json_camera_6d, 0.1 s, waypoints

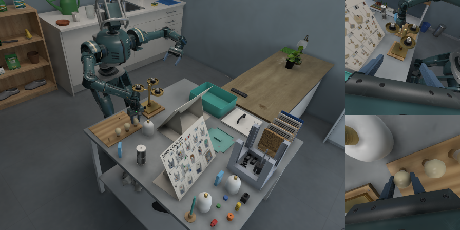R -263 43 1712, -9 76 64, -78 34 -52, 40. L -19 -423 1908, -48 85 -20, -84 -39 37, 99. Base. Camera 1193, 8 -77 -63
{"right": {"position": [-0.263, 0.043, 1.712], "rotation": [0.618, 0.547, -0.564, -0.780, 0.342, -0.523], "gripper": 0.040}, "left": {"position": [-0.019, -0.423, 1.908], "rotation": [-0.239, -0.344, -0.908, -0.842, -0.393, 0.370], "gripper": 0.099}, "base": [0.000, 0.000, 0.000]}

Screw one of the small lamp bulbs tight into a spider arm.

{"right": {"position": [-0.253, 0.000, 1.685], "rotation": [0.618, 0.547, -0.565, -0.781, 0.342, -0.523], "gripper": 0.031}, "left": {"position": [-0.019, -0.423, 1.908], "rotation": [-0.241, -0.335, -0.911, -0.844, -0.391, 0.368], "gripper": 0.099}, "base": [0.000, 0.000, 0.000]}
